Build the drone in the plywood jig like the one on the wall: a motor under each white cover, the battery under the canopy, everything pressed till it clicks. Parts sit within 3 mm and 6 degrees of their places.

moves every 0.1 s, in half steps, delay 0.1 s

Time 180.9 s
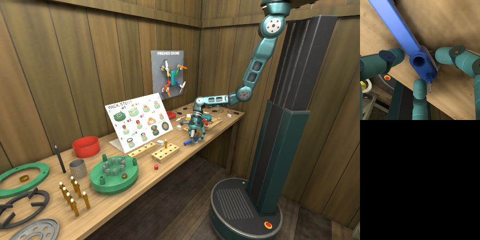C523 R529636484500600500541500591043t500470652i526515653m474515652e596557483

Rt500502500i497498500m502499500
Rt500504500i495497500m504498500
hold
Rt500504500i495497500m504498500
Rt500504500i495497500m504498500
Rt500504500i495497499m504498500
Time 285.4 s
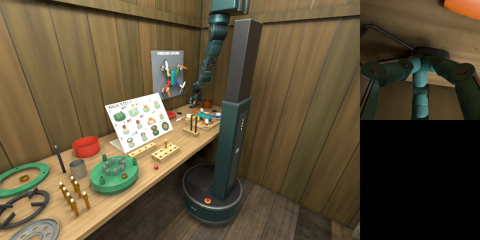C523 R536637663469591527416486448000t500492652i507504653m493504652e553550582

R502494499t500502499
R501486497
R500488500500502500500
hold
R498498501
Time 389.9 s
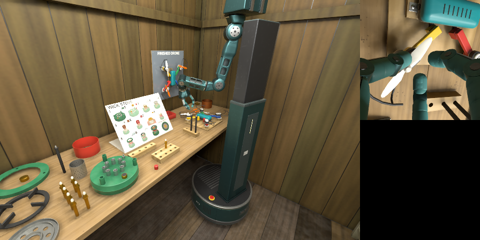C523 R525604569536593497540482410024t500480653i517510653m482510653e576559549

R537436557507542533500
R536438556508542532500
R531444547510538528500
R526454541511532522500
R521464532508524516500
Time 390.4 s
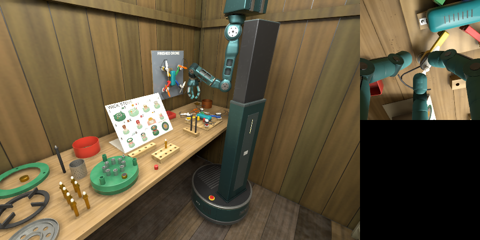C523 R533589582506600496508496400023t500480653i517510653m483510652e587559548

R516472526507518512500
R509484514505510506500
hold
hold
R498502501500500500500
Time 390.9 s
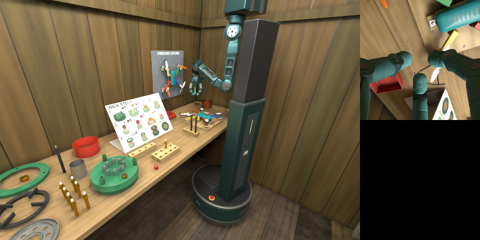C523 R535585586500600500499500400023t500480653i517510653m483510652e589559547

hold
hold
R500508500e502506499
R500522500e502522499
R502538499e502536499
R500548500e504542499
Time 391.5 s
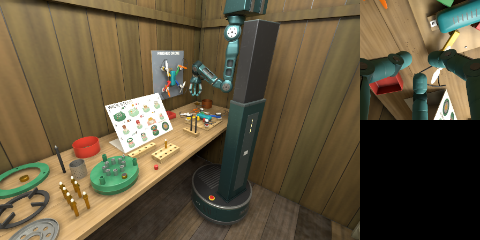C523 R535588586499600500499500400023t500480653i517510653m483510652e589564547

R500550500e504542499
R500546500e503542500
R500542500e502542499
R500540500e500540500
R500540500e500540500
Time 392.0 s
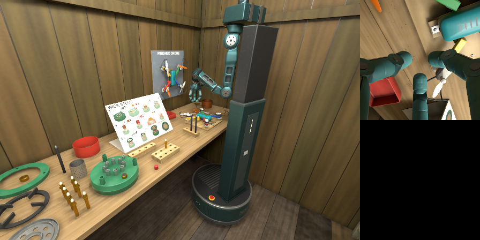C523 R535601586499600500499500400023t500480653i517510653m483510652e590575547

R500538500e500540500
R500534500e498540501
R500524500e493538504
hold
hold
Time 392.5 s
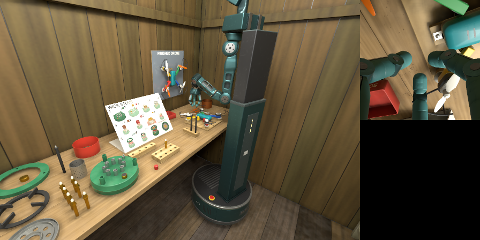C523 R535610586500600500499500400023t500480653i517510653m483510652e589585547

hold
hold
R497502503500502500500
R487504519504506499500
R474506537508512501500
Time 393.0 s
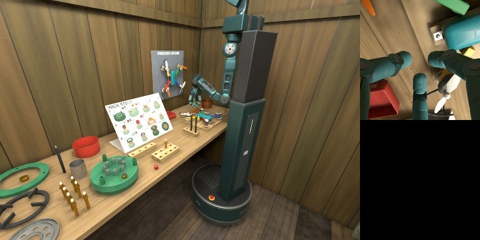C523 R534610586500600500498500400023t500480653i517510653m483510652e587584548

R461508556512518498500
R452508571514524498500
R451510588519530497500
R457514601522534495500
R472518610525542492500
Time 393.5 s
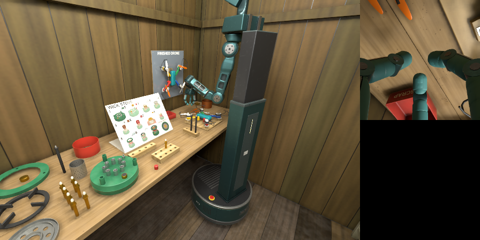C523 R523613606503599513476514404023t500480653i517510653m483510652e570582556

R491520611528548490500
R520526596530550486500
R543532571528550484500
R557542544524544482500
R558548522518536485500
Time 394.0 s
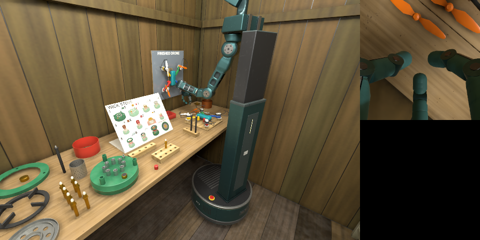C523 R527620631526592531442540429023t500480653i517510653m483510652e558577567

R543550508512526490500
R525544502508516494500
R513528500
hold
hold
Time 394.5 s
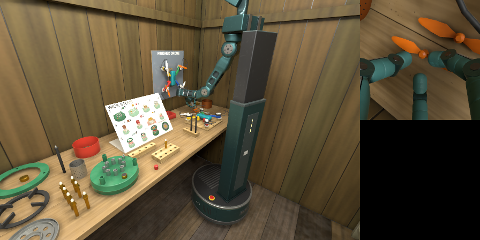C523 R536630633538586533434550444023t500480653i517510653m483510652e557576569

hold
R508506509
R515514518
R517522517
R514528514500502500500
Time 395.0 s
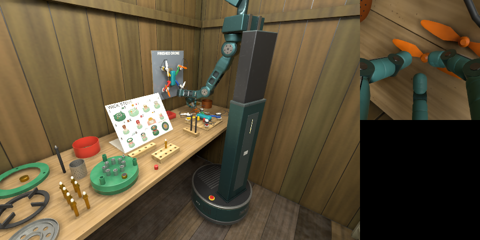C523 R539632636538587533434550444023t500480653i517510653m483510652e557576570

R509528508
R503524503500500500500
hold
R500504500
Rt500503500i497499500m502499500
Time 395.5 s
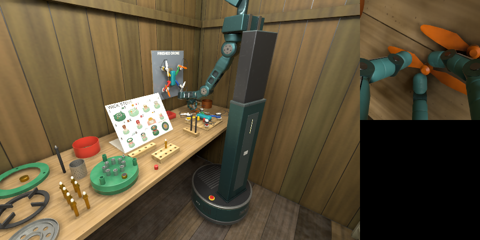C523 R540638637538587532434550444023t500480653i517510652m483510652e556575572

Rt500505500i496498500m504498500
Rt500506500i496498500
R500500500t500506500i496497500m504498500
Rt500506500i496497500m504498500
Rt500506500i500500499m499500500
